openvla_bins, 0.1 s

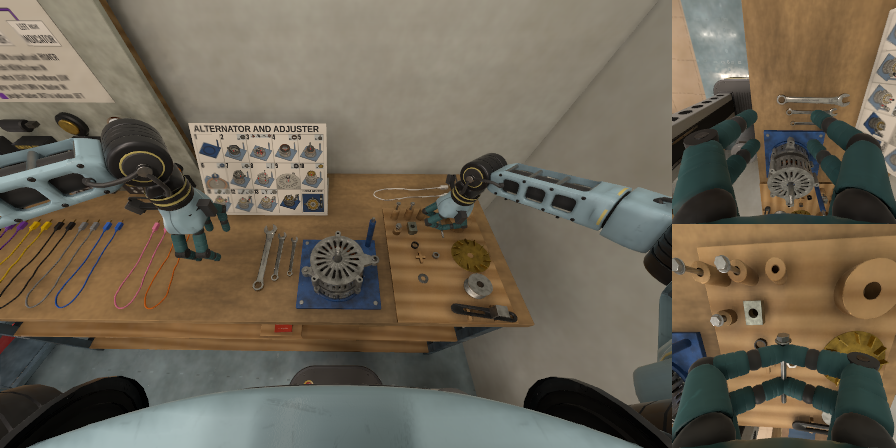R 302 3 689, -7 52 85, 100 6 4, 0, tips 19 -6 106, 19 5 107, -19 5 107, -19 -6 107. L -258 34 485, 0 58 82, 1 -82 58, 55, tips 19 35 132, 19 -36 131, -19 -35 131, -19 35 131. Base. Head 0 54. Camera 652, 0 -58 -81

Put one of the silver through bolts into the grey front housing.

119 127 123 135 117 123 0 128 128 128 128 128 128 128 128 128 128 128 128 128 128 128 128 128 128 125 128 128 128 128 128 128 128 128 128 128 128 128 128 128 128 128 128
